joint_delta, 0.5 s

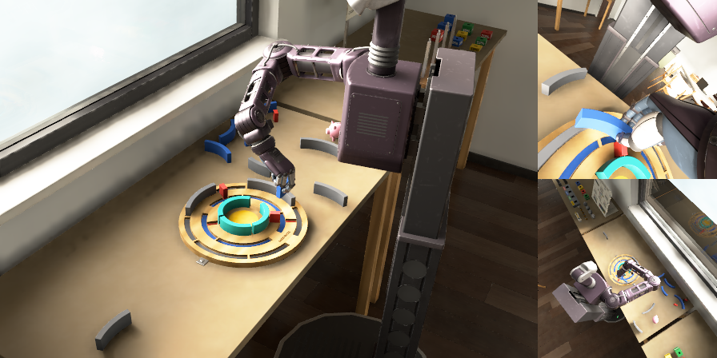R joints 81 24 -105 116 111 -68 -79, 267 -2 906, 0 -4 -100, -96 29 -1, 9, tips 13 29 105, 20 50 105, 5 51 105, -8 33 53, -16 30 49. Torso joints 696. Base. Camera -62 1299 1847, 22 -79 -56, -96 -29 3

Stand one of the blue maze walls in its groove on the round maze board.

R509319471398537483433491t501514495i499493498m500493497r500500500l501500500
